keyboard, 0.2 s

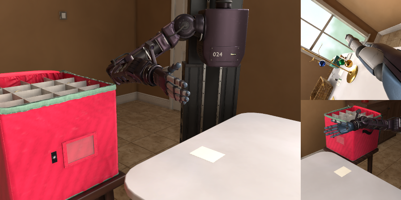R 112 129 670, 97 -8 -23, -21 18 -96, 29, tips 57 80 66, 22 119 84, 3 124 89, -14 119 85, -31 99 77. Camera 1110, 0 28 96, 100 0 0

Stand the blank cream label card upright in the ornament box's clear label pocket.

> x7 thumb 0 -4 3 index -4 -13 11 middle 0 -10 7 ring 0 -5 4 little 0 -3 3
